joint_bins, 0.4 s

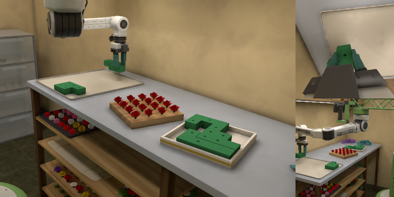R joints -73 81 86 80 -80 -92 78, 797 275 99, 0 0 -100, -99 -10 0, 44. Torso joints 333. Base. Camera -220 -1026 484, 65 68 -33, 73 -68 4

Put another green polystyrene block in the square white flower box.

135 126 127 176 127 119 33 109 128 128 128 128
